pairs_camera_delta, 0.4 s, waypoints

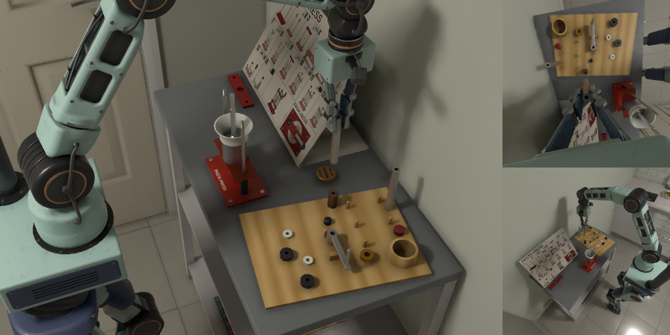R 173 -95 1274, 2 71 70, -89 33 -31, 15. Base. Camera 1089, -1 -71 -71

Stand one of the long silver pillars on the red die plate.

position x=-118 y=-93 z=+3 rotation rx=-0.2 ry=-5.5 rz=-4.3 grip=-8 | base forward=+0 left=+0 turn_left=+0.0
